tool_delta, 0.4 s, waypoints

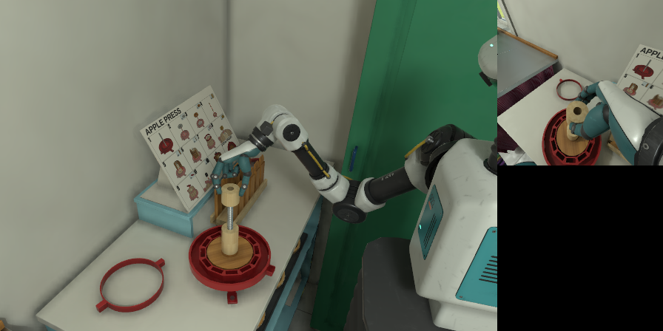R -28 592 789, -7 88 -48, -99 1 16, 39, tips 15 18 124, 24 73 125, 6 72 125, -10 40 62, -20 37 57. Base. Camera 1727, 2 55 84, 100 -3 0

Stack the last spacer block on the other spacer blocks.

R497502507500500500485t501518496i499491498m500492497r500500500l501500500 B500500500
